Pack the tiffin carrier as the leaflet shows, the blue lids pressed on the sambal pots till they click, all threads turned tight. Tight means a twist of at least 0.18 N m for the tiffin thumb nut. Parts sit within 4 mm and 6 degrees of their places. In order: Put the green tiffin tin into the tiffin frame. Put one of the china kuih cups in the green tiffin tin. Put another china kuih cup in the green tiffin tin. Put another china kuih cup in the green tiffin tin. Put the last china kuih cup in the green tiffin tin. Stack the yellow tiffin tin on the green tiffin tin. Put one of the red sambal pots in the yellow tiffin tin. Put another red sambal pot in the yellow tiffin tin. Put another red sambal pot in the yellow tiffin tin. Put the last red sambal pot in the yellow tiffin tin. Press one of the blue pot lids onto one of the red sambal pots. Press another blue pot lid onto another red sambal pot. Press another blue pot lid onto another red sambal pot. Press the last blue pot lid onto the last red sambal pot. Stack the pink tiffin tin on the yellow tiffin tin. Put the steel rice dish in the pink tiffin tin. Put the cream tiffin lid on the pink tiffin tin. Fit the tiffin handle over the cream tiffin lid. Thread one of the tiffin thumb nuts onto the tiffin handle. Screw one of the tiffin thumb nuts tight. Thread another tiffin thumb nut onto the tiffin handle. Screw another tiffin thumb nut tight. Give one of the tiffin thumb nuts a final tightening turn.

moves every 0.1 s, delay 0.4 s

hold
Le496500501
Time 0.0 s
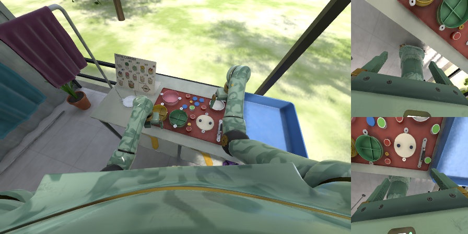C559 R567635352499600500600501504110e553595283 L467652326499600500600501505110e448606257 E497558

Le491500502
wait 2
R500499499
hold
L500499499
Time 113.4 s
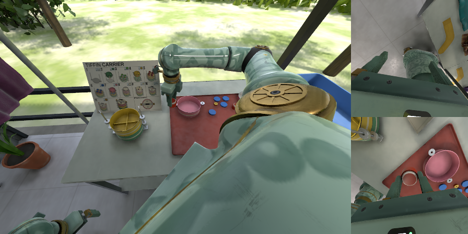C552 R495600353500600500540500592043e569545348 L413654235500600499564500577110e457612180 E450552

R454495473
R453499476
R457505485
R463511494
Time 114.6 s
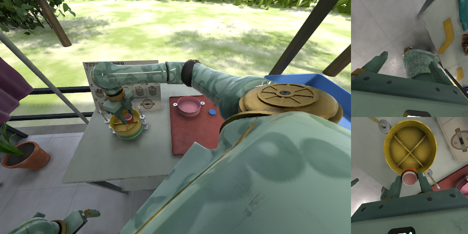C552 R446606333501600499540500592043e517556347 L413654235500600499564500577110e458612180 E450552

R500504501
R499509502
R499513501
R500515500e500513495
R501520500
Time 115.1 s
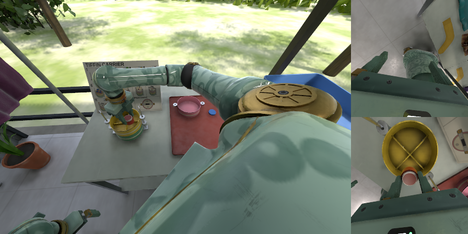C552 R445608333500600499540500592043e517558347 L413654235500600499564500577110e457612180 E450552

R500522500
R500520500
R500515500
R501508499
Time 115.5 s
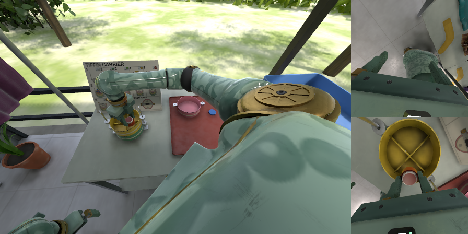C552 R445614334500600499540501592043e516561345 L413654235500600499564500577110e457612180 E450552

R501502500500500500510
R500499500500500500508
hold
hold
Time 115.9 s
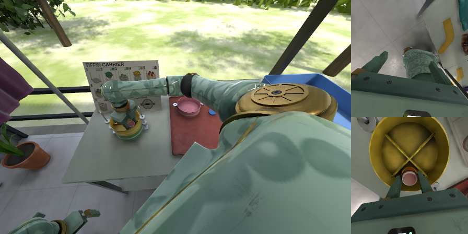C552 R445622334500600499540501592043e517566343 L413654235500600499564500577110e457612180 E450552

hold
hold
R501487500
R503474499
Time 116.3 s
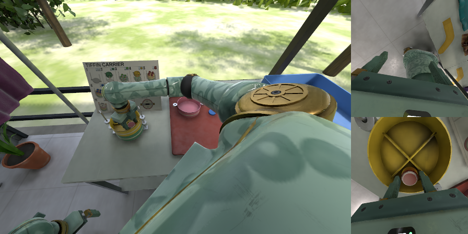C552 R445623334500600499540501592051e517567343 L413654235500600499564500577110e457612180 E450552

R513468494
R525469489
R537475488
R545482490
R551488494
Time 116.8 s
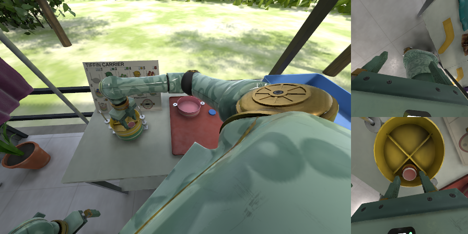C552 R446616333500600499540501592051e517564345 L413654235500600499564500577110e457612180 E450552

R555493499499500499503
R557496503
R558497506
R557498507
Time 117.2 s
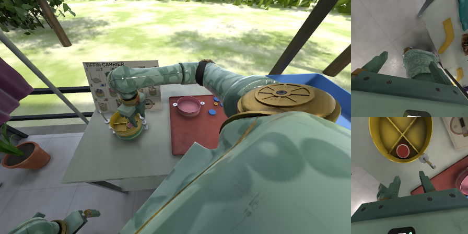C552 R462606329500600500539500592051e529557350 L413654235500600499564500577110e457612180 E450552

R557499508
R557500509
R557500509
R557501510
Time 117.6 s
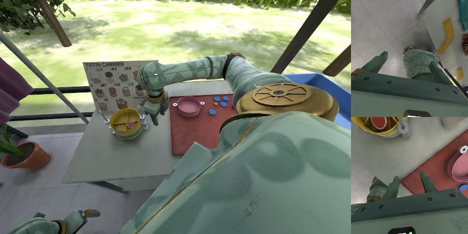C552 R486604331500600499540501592054e553552351 L413654235500600499564500577110e457612180 E450552

R556502510
R556503510
R556504510
R556506511
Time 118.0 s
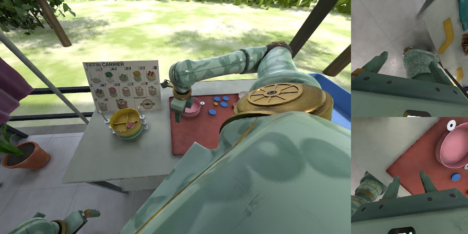C552 R510604335500600499540501592054e579541344 L413654235500600499564500577110e457612180 E450552

R555508511
R555510511500499500500
R554513511e515486470
R553516511e512494476
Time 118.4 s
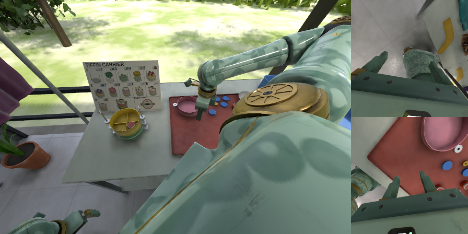C552 R534606339500600499540501592054e598523329 L413654235500600499564500577110e457612180 E450552

R552518512e509498482
R550520511e506502488
R549523511e505506493
R542523509e503509498
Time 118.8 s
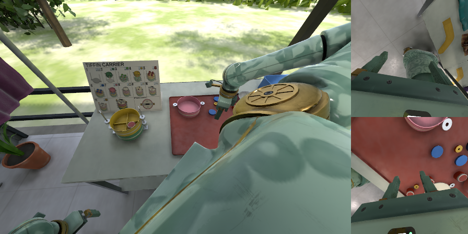C552 R557611344499600499540502592054e606513314 L413654235500600499564500577110e457612180 E450552

R531523507e502510502
R517522504
R506520501
R501512500
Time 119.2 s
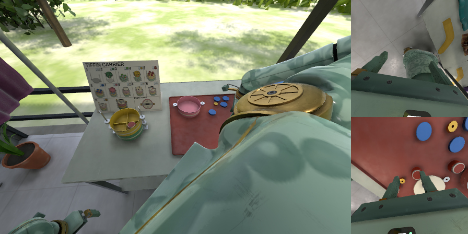C552 R579620349499600499540502592054e609513308 L413654235500600499564500577110e457612180 E450552

R500503500
hold
hold
R501506500
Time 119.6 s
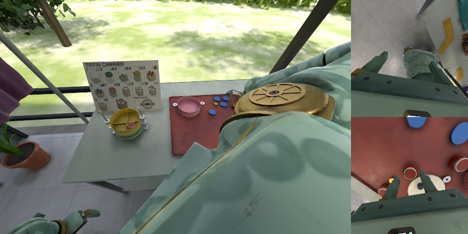C552 R585630350499600499539501592054e609518310 L413654235500600499564500577110e457612180 E450552

R502512500
R501512500
R500511500
R500509499
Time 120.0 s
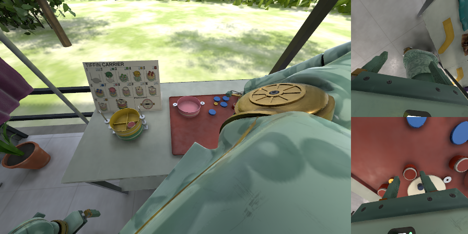C552 R585630350499600499540501592054e609518311 L413654235500600499564500577110e457612181 E450552

R500508499
R500505500
hold
hold
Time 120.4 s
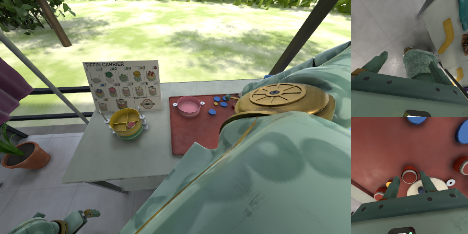C552 R586635350499600499540501592054e608521314 L413654235500600499564500577110e457612180 E450552

R500499500499500499487
hold
R500500500500500500500
hold
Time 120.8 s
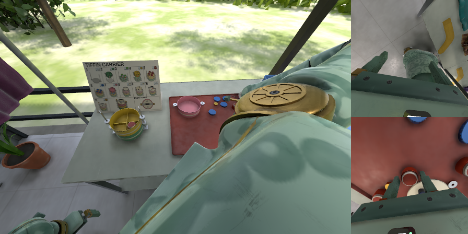C552 R586637350500600499540501592054e607522316 L413654235500600499564500577110e457612180 E450552

hold
R500500500500500500496
hold
hold
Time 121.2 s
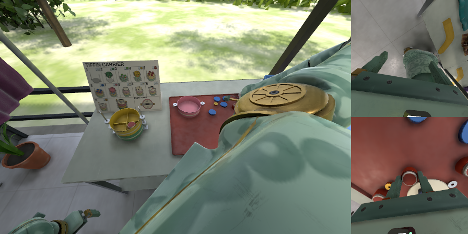C552 R586637350500600498540501592043e607522316 L413654235500600499564500577110e457612180 E450552

R499490500
R497481500e506492487
R487477502
R474478505
R462478507
R455479508
R451480507e492505515
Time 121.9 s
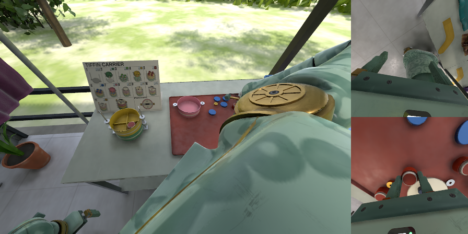C552 R585633350500600498540501592043e608520313 L413654235500600499564500577110e457612180 E450552

R450481506e491509517
R450483505e488510520
R449484504e485513523
R449486503e484517524
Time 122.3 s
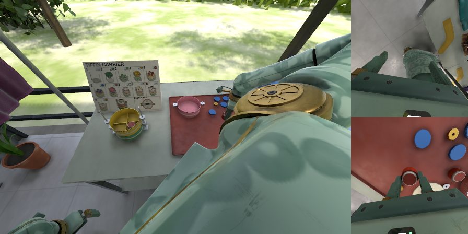C552 R570624353500600499540501592043e606518316 L413654235500600499564500577110e457612180 E450552

R448486502
R448486501
R448487501
R448487501
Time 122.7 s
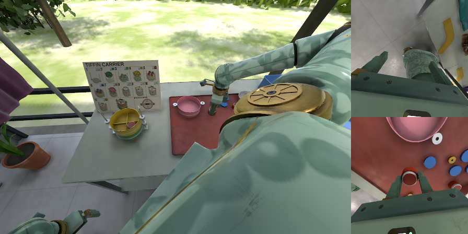C552 R549616355501600498540501592043e601523324 L413653235500600499564500577110e457612180 E450552

R447487500501501501500
R448488500
R448488500
R448488500
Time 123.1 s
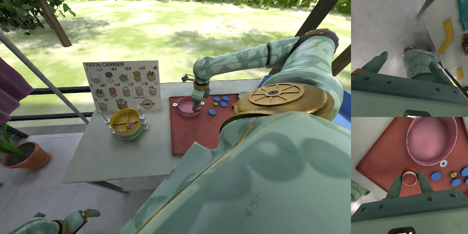C552 R526611356501600498539501592043e591532336 L413654235500600499564500577110e457612180 E450552

R448488499
R447488498
R447489498
R448490498
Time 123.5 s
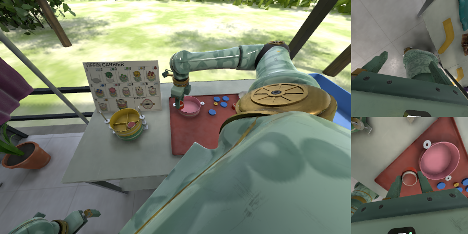C552 R504606356500600499540501592043e575542346 L413654235500600499564500577110e457612180 E450552

R447490497e448499505
R447491497
R448493496
R448496495
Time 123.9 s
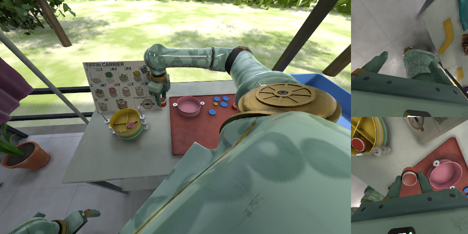C552 R481601356500600499540501592043e554547352 L413654235500600499564500577110e457612180 E450552

R449499493
R451504490
R454510487
R461516487
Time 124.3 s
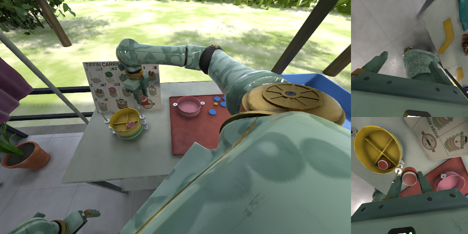C552 R458597355501600499540501592043e531546353 L413653235500600499564500577110e457612180 E450552

R469520488
R481521492
R492520496
R499513500
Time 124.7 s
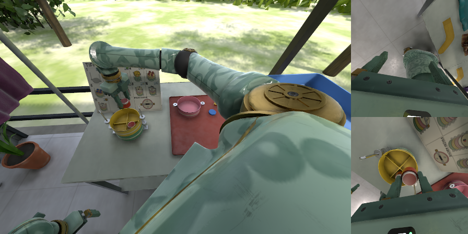C552 R437599350501600499540501592043e509547347 L413653235500600499564500577110e457612180 E450552

R501504500500500500500
R501500500
hold
R500500500
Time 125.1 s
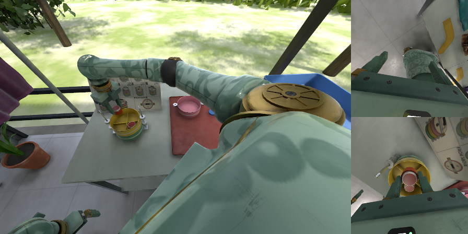C552 R428607347500600499540501592043e500551341 L413654235500600499564500577110e458612181 E450552

R500504500
R499508499
R499513499
R500516500
R501520500
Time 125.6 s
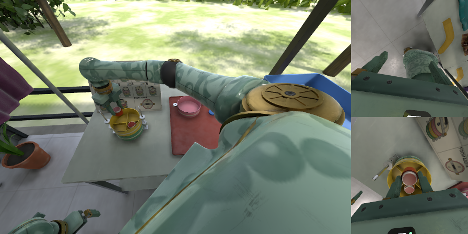C552 R428608347500600499540501592043e500552341 L413654235500600499564500577110e457612180 E450552

R500522500
R500520500
R500515500
R500508499
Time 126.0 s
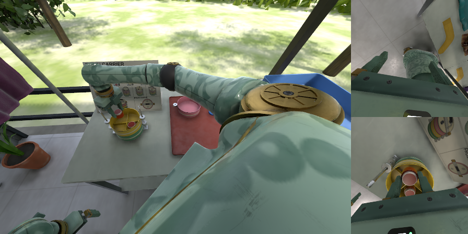C552 R427614347501600499540501592043e499555339 L413654235500600499564500577110e457612180 E450552

R501502499500500500510
R501500500500500500507
hold
R500499500
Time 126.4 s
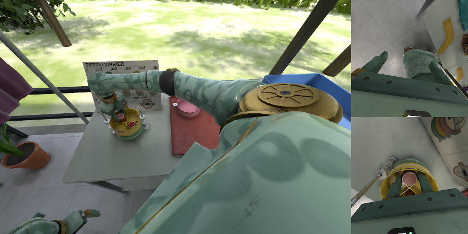C552 R427622347500600499540501592043e499559337 L413653235500600499564500577110e457612180 E450552

hold
hold
hold
R500488499
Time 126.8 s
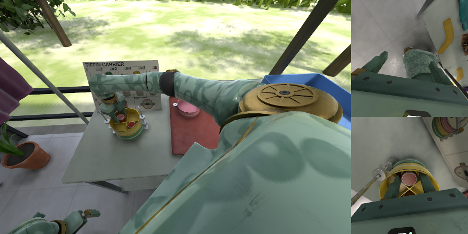C552 R428623347500600499540501592050e499559337 L413654235500600499564500577110e457612180 E450552

R502477499
R510474498
R520478498
R534482496
R546485494
